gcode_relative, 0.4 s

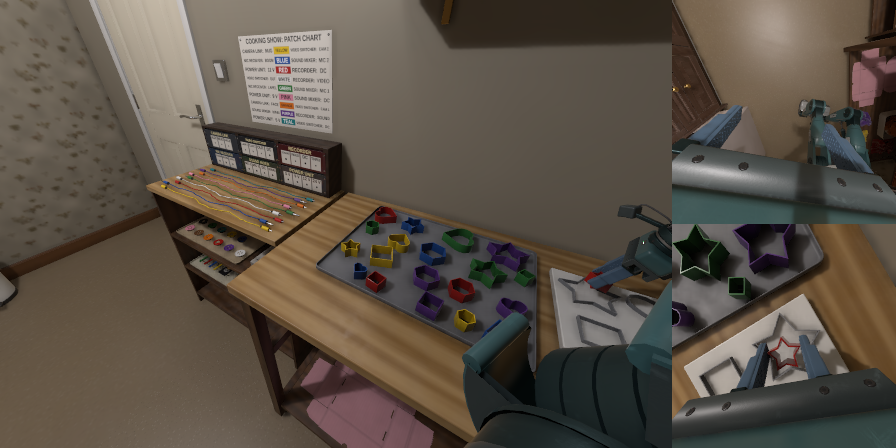R 131 -761 70, 38 5 -92, 13 -99 0, 41. L 333 434 296, 0 0 -100, 0 -100 0, 110. Base. Head -32 33. Camera 105 -47 473, 71 -44 -55, -53 -85 0

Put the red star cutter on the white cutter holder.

T1 G91 G1 X-0.1 Y-0.6 Z-25.8 A0.0 B0.0 C0.0 S31.4
